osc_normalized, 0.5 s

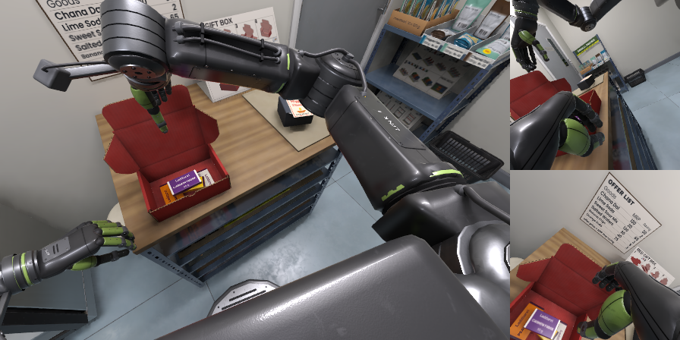R 501 56 1146, 10 2 -99, 98 17 10, 68, tips 16 5 125, 21 88 126, 3 89 125, -13 89 121, -28 90 109. L 311 211 948, 8 -48 -87, -36 80 -48, 6, tips 15 -36 124, 21 -58 126, 4 -58 125, -12 -58 122, -28 -60 109. Base. Head -20 54. Camera 91 -22 1434, 55 -20 -81, -34 -94 0

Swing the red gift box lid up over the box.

[0.440, 0.123, 0.200, 0.025, -0.085, 0.000, -0.43, 0.000, 0.000, 0.000, 0.000, 0.000, 0.000, 0.000, 0.000, 0.000, 0.000, 0.000, 0.000, 0.000, 0.000, 0.000, 0.036, -0.475, -0.189, -0.045, 0.004, -0.253, 0.87, 0.000, 0.000, 0.000, 0.000, 0.000, 0.000, 0.000, 0.000, 0.000, 0.000, 0.000, 0.000, 0.000, 0.000, 0.000, 0.000, 0.000, 0.000, 0.000, 0.000]
